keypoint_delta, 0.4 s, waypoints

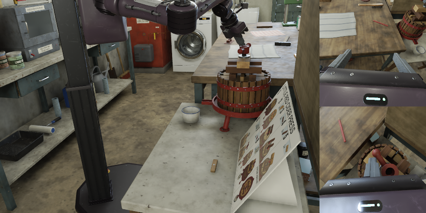R 342 285 1255, 48 84 24, 45 0 -89, 0. L 94 247 1772, 72 57 -39, -47 0 -88, 110. Base. Camera 624, -3 40 92, 100 7 0

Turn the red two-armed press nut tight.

R540500448499499505503499497 L500499499499501501500501500 B500500500
